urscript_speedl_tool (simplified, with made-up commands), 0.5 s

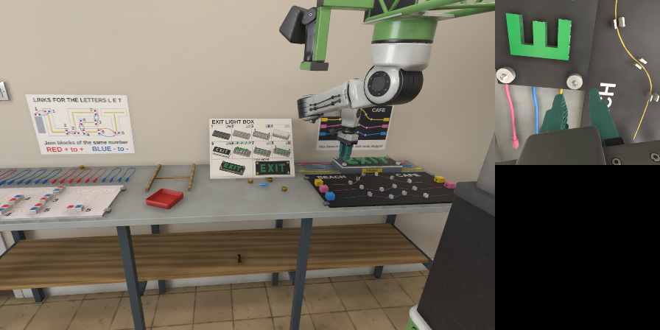R 503 440 1293, 0 100 0, 38 0 -93, 29. Base. Camera 537, 1 36 93, 100 -2 0

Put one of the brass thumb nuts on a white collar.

speedl(in_tool([-0.195, 0.037, -0.016, 0.00, 0.00, 0.00]), a=5)
rq_move(119)
set_base([0.000, 0.000, 0.000])
